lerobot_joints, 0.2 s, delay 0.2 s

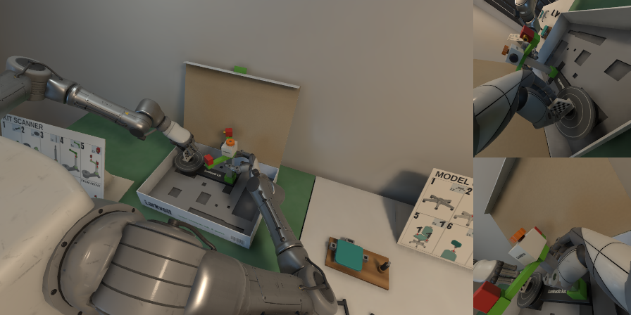R joints 20 39 -39 98 90 -13 33, 637 -95 971, 3 97 -24, 100 -3 1, 36, tips 14 24 134, 26 77 135, 7 76 135, -11 45 64. L joints 68 51 -96 104 63 -20 -20, 638 108 944, 34 1 -94, 2 100 2, 20, tips 16 -33 134, 26 -69 135, 7 -69 135, -11 -46 64. Torso joints 875. Base. Camera 19 -368 1678, 65 26 -72, 39 -92 2
{"right_j1.pos": 20.0, "right_j2.pos": 38.9, "right_j3.pos": -38.5, "right_j4.pos": 97.8, "right_j5.pos": 89.8, "right_j6.pos": -13.5, "right_j7.pos": 32.8, "right_grip.pos": 35, "right_thumb_x.pos": 14.2, "right_thumb_y.pos": 23.8, "right_thumb_z.pos": 133.8, "right_index_x.pos": 25.8, "right_index_y.pos": 76.8, "right_index_z.pos": 135.5, "right_middle_x.pos": 7.3, "right_middle_y.pos": 76.2, "right_middle_z.pos": 135.3, "right_ring_x.pos": -10.9, "right_ring_y.pos": 45.5, "right_ring_z.pos": 64.5, "left_j1.pos": 67.6, "left_j2.pos": 51.5, "left_j3.pos": -96.0, "left_j4.pos": 103.7, "left_j5.pos": 63.3, "left_j6.pos": -20.3, "left_j7.pos": -19.8, "left_grip.pos": 20, "left_thumb_x.pos": 15.6, "left_thumb_y.pos": -32.6, "left_thumb_z.pos": 134.1, "left_index_x.pos": 25.9, "left_index_y.pos": -69.4, "left_index_z.pos": 135.4, "left_middle_x.pos": 7.0, "left_middle_y.pos": -69.0, "left_middle_z.pos": 135.3, "left_ring_x.pos": -10.8, "left_ring_y.pos": -45.6, "left_ring_z.pos": 64.3, "t1.pos": 874.8, "forward.pos": 0.0, "left.pos": 0.0, "turn_left.pos": 0.0}

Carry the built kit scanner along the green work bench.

{"right_j1.pos": 19.7, "right_j2.pos": 39.4, "right_j3.pos": -37.8, "right_j4.pos": 98.0, "right_j5.pos": 91.3, "right_j6.pos": -14.1, "right_j7.pos": 31.6, "right_grip.pos": 36, "right_thumb_x.pos": 13.9, "right_thumb_y.pos": 23.9, "right_thumb_z.pos": 134.3, "right_index_x.pos": 25.9, "right_index_y.pos": 77.3, "right_index_z.pos": 135.5, "right_middle_x.pos": 7.3, "right_middle_y.pos": 77.7, "right_middle_z.pos": 135.2, "right_ring_x.pos": -10.9, "right_ring_y.pos": 43.2, "right_ring_z.pos": 71.1, "left_j1.pos": 68.1, "left_j2.pos": 52.1, "left_j3.pos": -96.0, "left_j4.pos": 104.6, "left_j5.pos": 63.9, "left_j6.pos": -20.4, "left_j7.pos": -19.8, "left_grip.pos": 20, "left_thumb_x.pos": 15.8, "left_thumb_y.pos": -31.6, "left_thumb_z.pos": 134.1, "left_index_x.pos": 25.9, "left_index_y.pos": -68.4, "left_index_z.pos": 135.4, "left_middle_x.pos": 7.0, "left_middle_y.pos": -69.6, "left_middle_z.pos": 135.3, "left_ring_x.pos": -10.8, "left_ring_y.pos": -43.1, "left_ring_z.pos": 71.1, "t1.pos": 875.0, "forward.pos": 0.0, "left.pos": 0.0, "turn_left.pos": 0.0}
